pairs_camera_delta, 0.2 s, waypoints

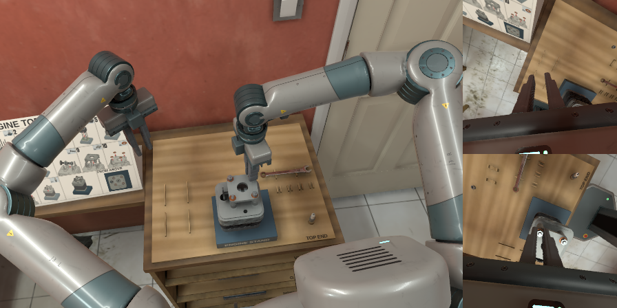R 53 51 930, 4 59 81, 33 76 -56, 12. L -236 -18 931, 4 59 81, 77 -53 35, 22. Base. Camera 1017, -4 -59 -81

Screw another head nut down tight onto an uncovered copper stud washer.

R: position x=+0 y=+1 z=+0 rotation rx=+1.5 ry=+22.0 rz=+30.3 grip=-12 | L: position x=+0 y=+0 z=+0 | base forward=+0 left=+0 turn_left=+0.0
